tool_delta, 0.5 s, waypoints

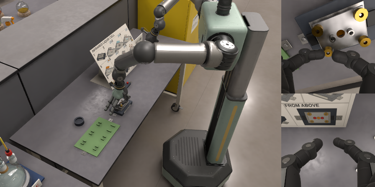R 32 1003 1586, -41 89 19, 42 0 91, 17, tips 0 -18 145, 23 103 129, 0 16 146, -23 102 130. L -114 1094 1092, 0 100 0, 80 0 61, 10, tips 0 15 129, 23 -94 137, 0 -13 131, -23 -87 141. Base. Camera 1146, 0 67 74, 100 0 0

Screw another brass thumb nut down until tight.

R499500500500500500501t500500500i500500500m500500500r500500500 L501501486500500457506t500503500i500495496m500497500r500488492 B500500500
